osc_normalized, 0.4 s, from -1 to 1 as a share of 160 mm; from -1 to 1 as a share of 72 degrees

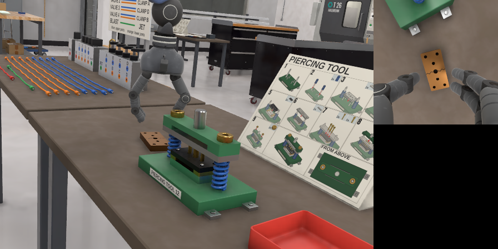R 806 -2 84, -1 1 -100, -93 36 1, 62, tips 0 -43 176, 15 41 178, -15 41 178. Base. Camera 427 -1002 360, 41 87 -27, 91 -40 10

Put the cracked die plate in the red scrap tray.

[0.007, 0.024, -0.124, -0.001, -0.005, 0.200, 0.10, 0.000, -0.016, 0.000, 0.000, 0.016, 0.000, 0.000, 0.016, 0.000, 0.000, 0.000, 0.000]
